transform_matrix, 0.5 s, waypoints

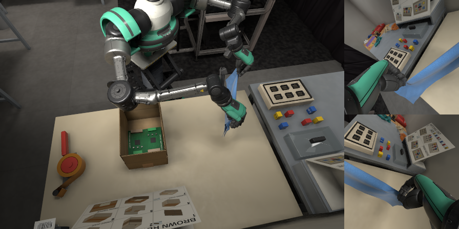R 605 -137 1010, 1 0 -100, 92 40 1, 0, tips 17 45 122, 18 60 125, 5 56 125, -12 53 121, -27 55 109. L 496 109 1010, 0 1 -100, -91 -41 0, 0, tips 13 -44 125, 21 -52 126, 1 -51 126, -13 -47 122, -28 -49 109. Base. Camera 684 -599 1711, -34 38 -86, 75 67 0
right matrix: -0.402 0.915 0.009 0.605 0.916 0.402 -0.002 -0.137 -0.006 0.008 -1.000 1.010; gripper: 0.000; thumb: 0.017 0.045 0.122; index: 0.018 0.060 0.125; middle: 0.005 0.056 0.125; ring: -0.012 0.053 0.121; little: -0.027 0.055 0.109
left matrix: 0.405 -0.914 -0.001 0.496 -0.914 -0.405 0.007 0.109 -0.007 -0.002 -1.000 1.010; gripper: 0.000; thumb: 0.013 -0.044 0.125; index: 0.021 -0.052 0.126; middle: 0.001 -0.051 0.126; ring: -0.013 -0.047 0.122; little: -0.028 -0.049 0.109
base: 0.000 0.000 0.000

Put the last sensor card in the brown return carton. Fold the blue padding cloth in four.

right matrix: -0.402 0.916 0.002 0.606 0.916 0.402 -0.005 -0.136 -0.005 0.000 -1.000 1.010; thumb: 0.020 0.075 0.104; index: 0.020 0.038 0.116; middle: 0.005 0.047 0.120
left matrix: 0.406 -0.914 -0.002 0.497 -0.914 -0.406 0.007 0.111 -0.008 -0.001 -1.000 1.009; thumb: 0.020 -0.085 0.101; index: 0.019 -0.028 0.115; middle: 0.005 -0.039 0.119
base: -0.017 -0.042 0.110
